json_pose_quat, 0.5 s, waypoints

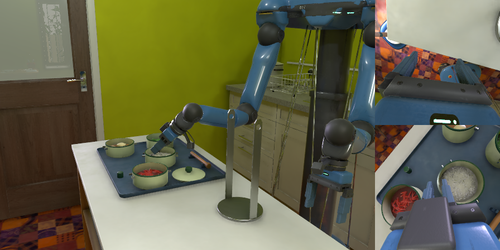R 594 -417 93, 26 -64 -72, -93 -38 0, 24. L 570 245 61, 16 -1 -99, -32 -95 -4, 94. Base. Camera 1426 502 533, -72 -65 -27, -67 74 0
{"right": {"position": [0.594, -0.417, 0.093], "rotation": [0.208, 0.770, -0.518, 0.309], "gripper": 0.024}, "left": {"position": [0.570, 0.245, 0.061], "rotation": [0.007, -0.983, 0.163, -0.082], "gripper": 0.094}, "base": [0.000, 0.000, 0.000]}

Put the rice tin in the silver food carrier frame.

{"right": {"position": [0.601, -0.431, 0.058], "rotation": [0.213, 0.767, -0.520, 0.310]}}
